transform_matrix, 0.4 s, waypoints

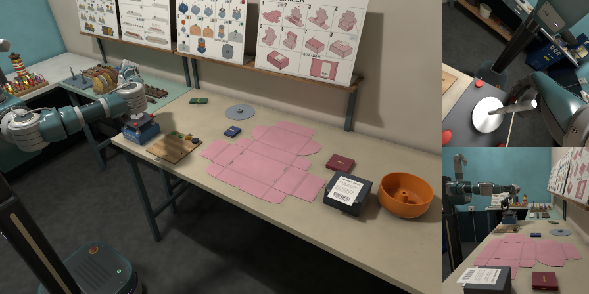R 477 -8 116, 0 0 -100, -99 11 0, 8, tips 15 34 124, 24 56 125, 6 57 125, -10 43 56, -22 42 51. Base. Camera -199 -1174 834, 60 53 -60, 60 -79 -9
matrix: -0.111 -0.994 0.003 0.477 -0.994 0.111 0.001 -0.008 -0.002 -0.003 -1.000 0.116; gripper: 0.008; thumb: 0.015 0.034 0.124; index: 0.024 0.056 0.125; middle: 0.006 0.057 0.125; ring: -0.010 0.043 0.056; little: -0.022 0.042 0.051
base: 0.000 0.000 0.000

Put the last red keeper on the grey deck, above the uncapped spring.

matrix: -0.111 -0.994 0.003 0.477 -0.994 0.111 0.000 -0.008 -0.001 -0.003 -1.000 0.119; gripper: 0.012; thumb: 0.015 0.031 0.124; index: 0.025 0.059 0.125; middle: 0.006 0.060 0.125; little: -0.021 0.041 0.052
